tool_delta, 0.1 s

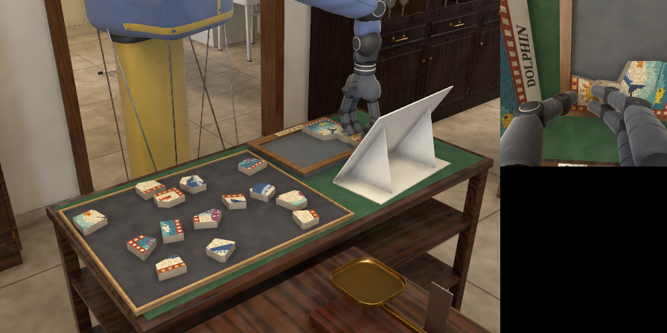R 309 656 1490, -1 100 0, -61 -1 79, 18, tips 0 -21 177, 15 21 178, -15 19 178. Camera 710, -1 46 89, 100 2 0

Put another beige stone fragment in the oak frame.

R500500500500500500486t500511496i500491497m500492497
